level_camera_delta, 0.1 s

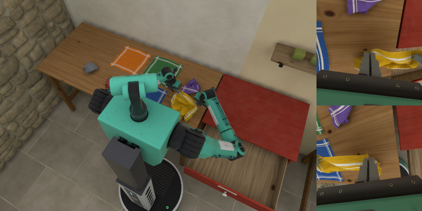R 232 1418 877, -20 94 29, 81 33 -49, 2. L 91 1409 977, 35 94 -6, 76 -32 -57, 2. Base. Camera 2385, -3 85 52, 100 4 0

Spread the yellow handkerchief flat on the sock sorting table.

R489472493503497499498 L486474489501498498499 B500500500
